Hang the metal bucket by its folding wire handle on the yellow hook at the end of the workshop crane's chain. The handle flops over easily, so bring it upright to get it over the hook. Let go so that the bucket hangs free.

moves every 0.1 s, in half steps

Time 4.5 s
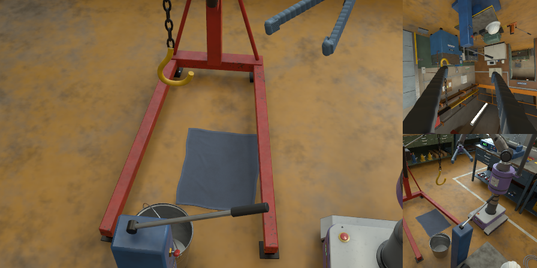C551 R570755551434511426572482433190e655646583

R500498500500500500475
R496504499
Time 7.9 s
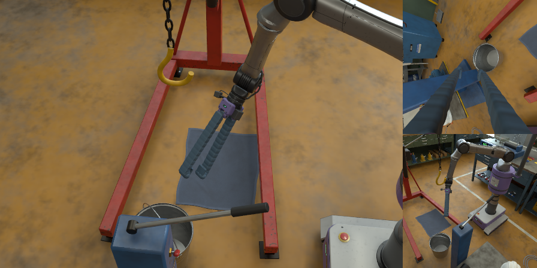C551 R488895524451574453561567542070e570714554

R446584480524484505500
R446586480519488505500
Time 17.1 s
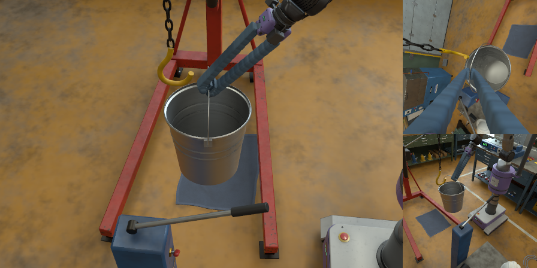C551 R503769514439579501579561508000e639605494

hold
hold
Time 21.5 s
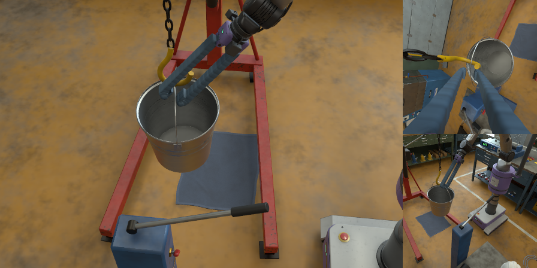C551 R477783520439579501579561507035e612619500

R507490498
R513482499500500500503
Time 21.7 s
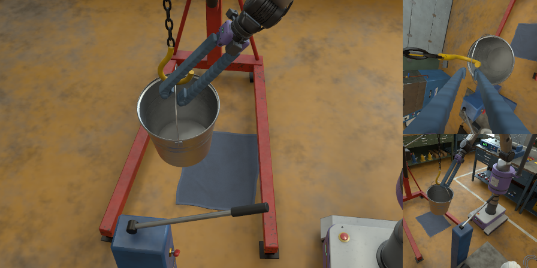C551 R477783520439579501579561507035e613619500

R526468495
R535454492500500500508
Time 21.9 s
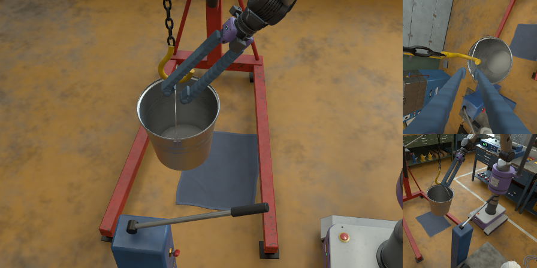C551 R481779519439579501579561507043e616617499

R544444485
R549442478500500500517
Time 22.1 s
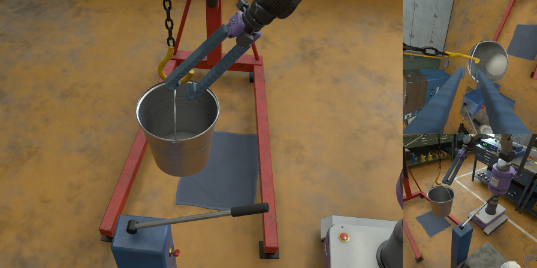C551 R484774518439579501579561507046e623613497

R549444471
R548448469501498498516
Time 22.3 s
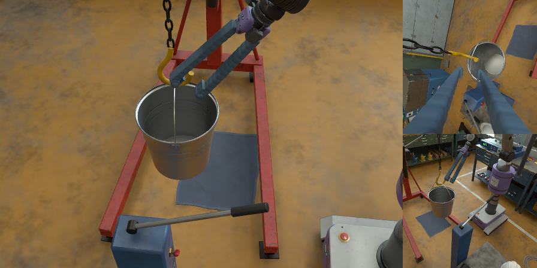C551 R490766514438579502578562508068e630609494

R542452469
R542456469499500497515
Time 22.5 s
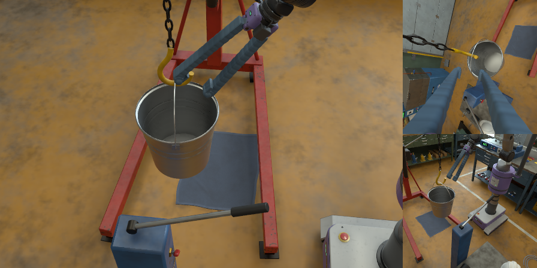C551 R495761510439579502579561508083e637605492

R539456465
R537458463498500499513
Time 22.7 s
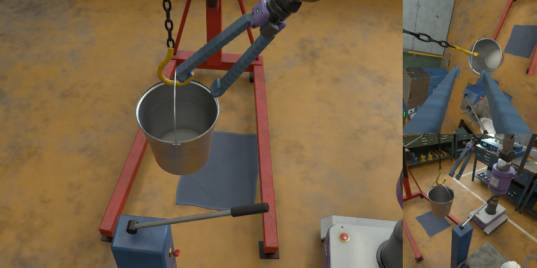C551 R498757507439579502579561508092e643603489

R534462466
R531464469498500499504
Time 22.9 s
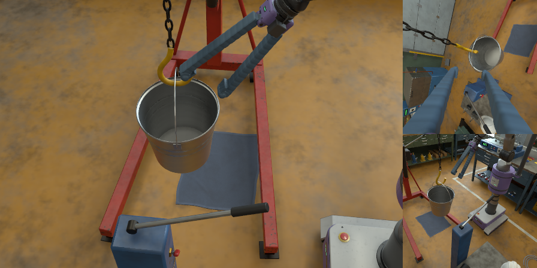C551 R502752503438579502579561507109e649601487

R524472477
R515482484
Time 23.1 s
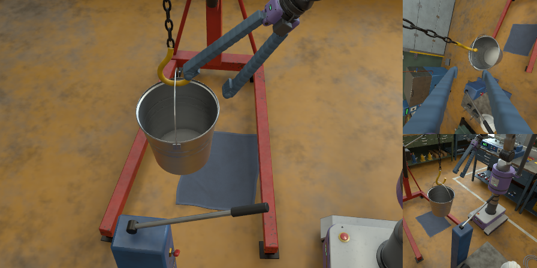C551 R505750501438579502579561507109e654600486

hold
R501496496
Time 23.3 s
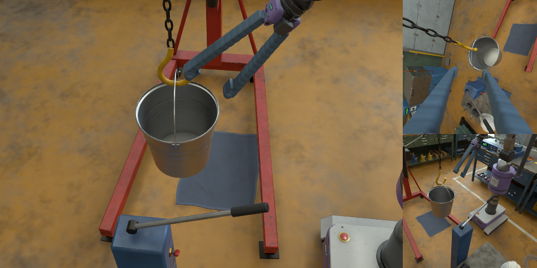C551 R505750500439579501579561507109e655599485

hold
hold
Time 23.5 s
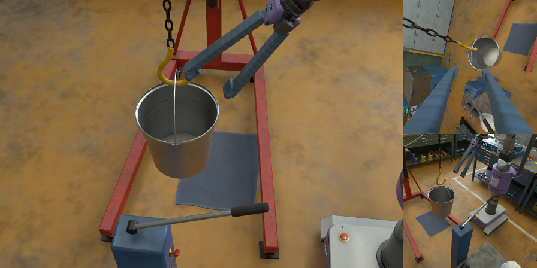C551 R505749500439579501579561507109e655599485

hold
R500498500
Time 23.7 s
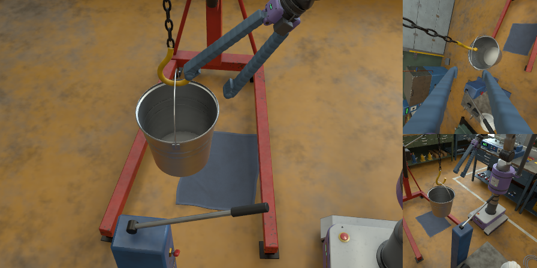C551 R505749500439579501579561507109e655599485

R498498499
hold
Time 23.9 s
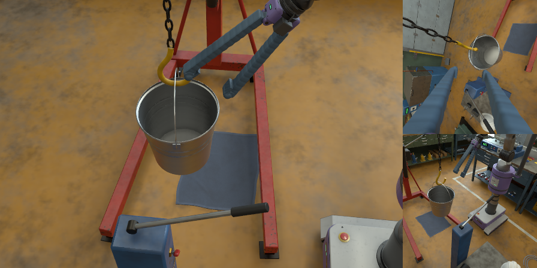C551 R504750500439579501579561507109e654599485

hold
hold
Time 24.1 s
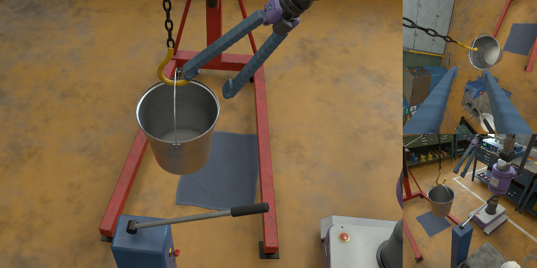C551 R504750500439579501579561507109e654599485

hold
hold
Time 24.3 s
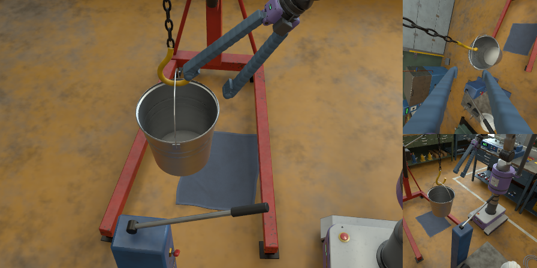C551 R504750500439579501579561507109e654599485

hold
hold
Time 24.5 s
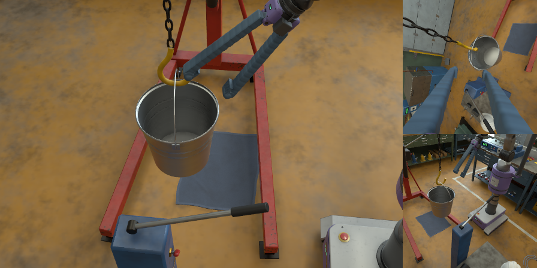C551 R504750500439579501579561507109e654599485

hold
hold
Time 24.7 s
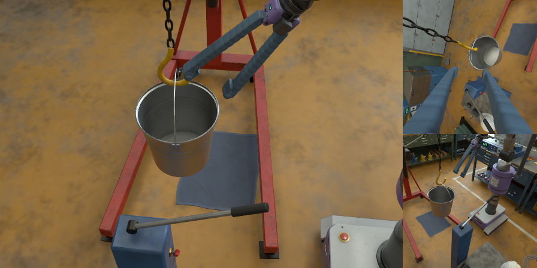C551 R504750500439579501579561507109e654599485

hold
hold
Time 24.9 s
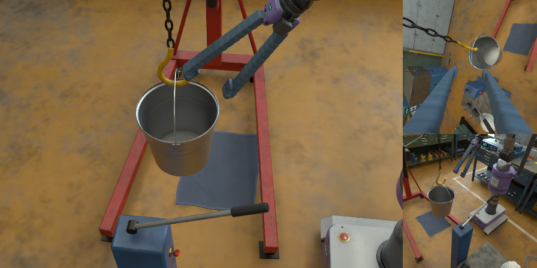C551 R504750500439579501579561507109e654599485

hold
hold
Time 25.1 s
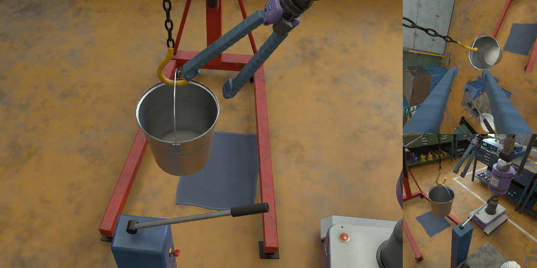C551 R504750500439579501579561507109e654599485

hold
hold
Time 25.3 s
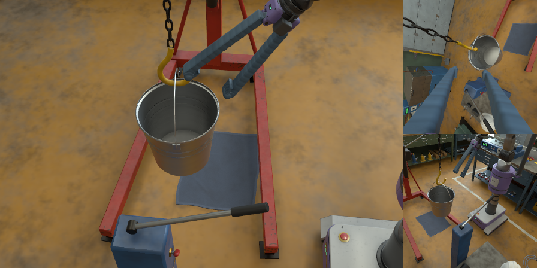C551 R504750500439579501579561507109e654599485

hold
hold
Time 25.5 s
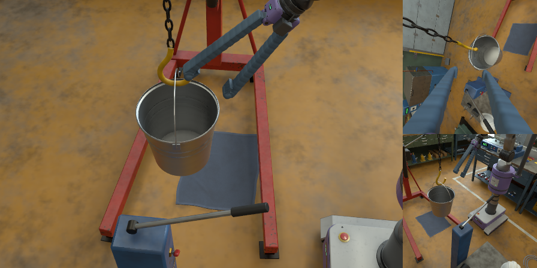C551 R504750500439579501579561507109e654599485

hold
hold
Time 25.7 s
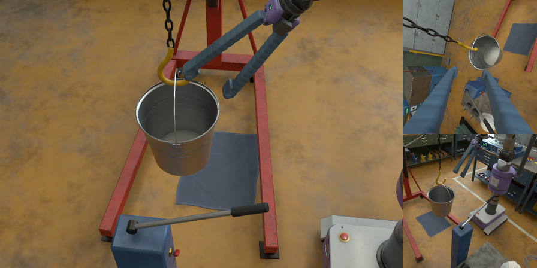C551 R504750500439579501579561507109e654599485

done
